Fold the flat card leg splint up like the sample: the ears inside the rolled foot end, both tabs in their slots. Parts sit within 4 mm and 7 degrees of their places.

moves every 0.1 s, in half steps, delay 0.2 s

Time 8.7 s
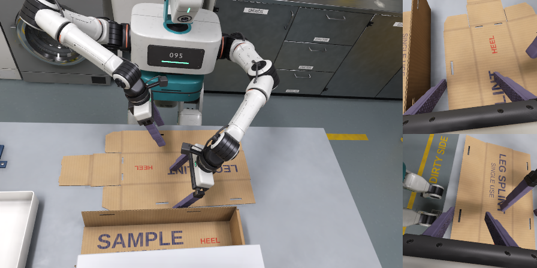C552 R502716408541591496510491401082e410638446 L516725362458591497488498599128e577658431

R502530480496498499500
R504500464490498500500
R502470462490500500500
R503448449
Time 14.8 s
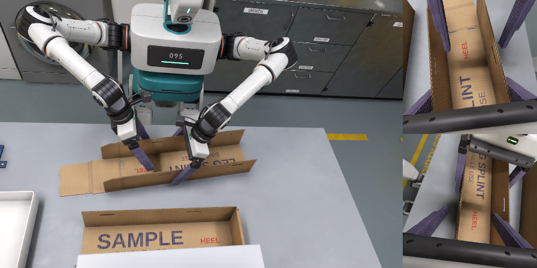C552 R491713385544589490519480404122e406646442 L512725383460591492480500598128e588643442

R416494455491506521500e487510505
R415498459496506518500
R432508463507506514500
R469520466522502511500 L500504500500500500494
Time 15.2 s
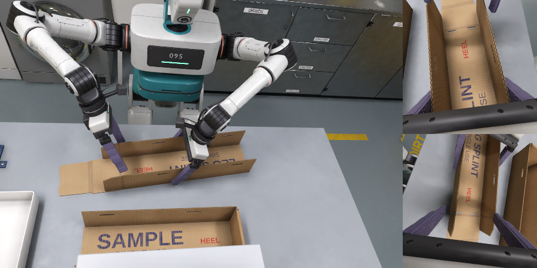C552 R474708378539590478519469407128e397648448 L512726383460591492480500598121e588644442

R499530477533500509460
R506534491535500508460
R505530505527500506460
R504520517518500504500
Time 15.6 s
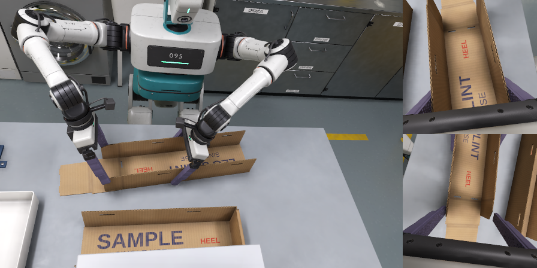C552 R463711370529595490519484403128e404650440 L512726383460591492480500598120e588644442

R504508519508500502460
R506506511502500500490 L500504500
R521504507500502500490
R541502507500502500490
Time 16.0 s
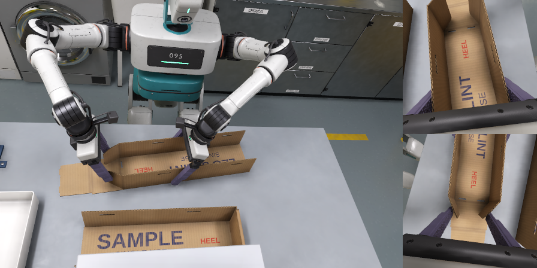C552 R464715373525597505520500402088e410651435 L512726383460591492480500598120e588644442

R557500509500500498490e526488493
R565500510500500498490 L496504501500502500500
R561498509498500498506
R559498509
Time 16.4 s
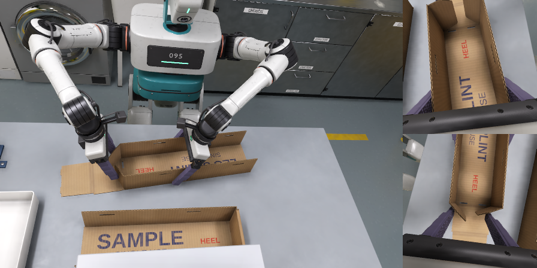C552 R470716374524597505520500402075e413650434 L513726383460591492480500598120e589644442

R554498506
R544498504
R528500504
hold
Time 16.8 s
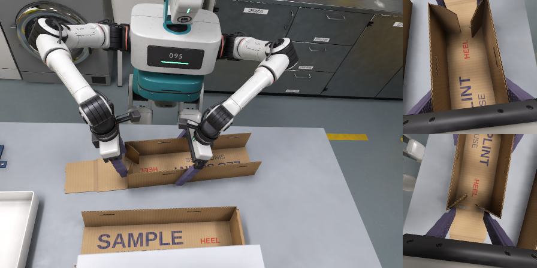C552 R477716376522597505522500402074e417649433 L515726383462592492480500598120e589644442

R510498500501502496500
hold
hold
R510498502
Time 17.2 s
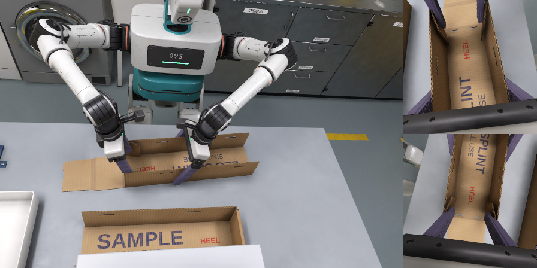C552 R479716376524597505520500402080e418649433 L514726383462592492480500598120e588644442

hold
hold
R508498502
R510496502
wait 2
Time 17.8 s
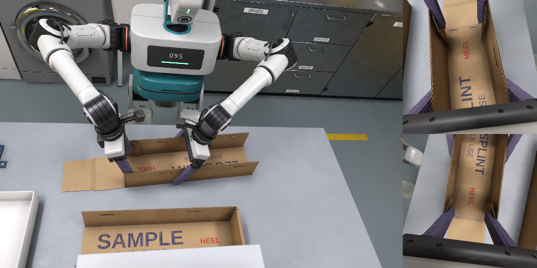C552 R480715376525597505519500402080e418649433 L514726383462592492480500598120e588644442

R508496500
hold
R508496500
hold
R498476500499500496490
R480438496500500492490
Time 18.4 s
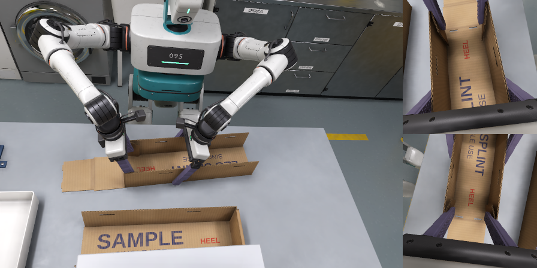C552 R480715376525597505519500402080e418648433 L514726383462592492480500598120e588644442

R453422490501500488460
R424444483503500486460e466504515
R406474479503500486460e461514512 L496500499499500504500
R398498479502500492460e463520508 L498496500499500506500
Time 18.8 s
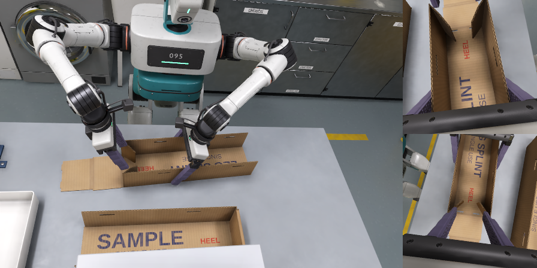C552 R475705376530595505519500402070e415648435 L513726383461592492481500598120e588644442

R396514479500500498460 L498488500498500510500
R396518479500500500469 L498482498497500512500
R396516479 L498480498497500512500
R398516479 L500482500498500510500
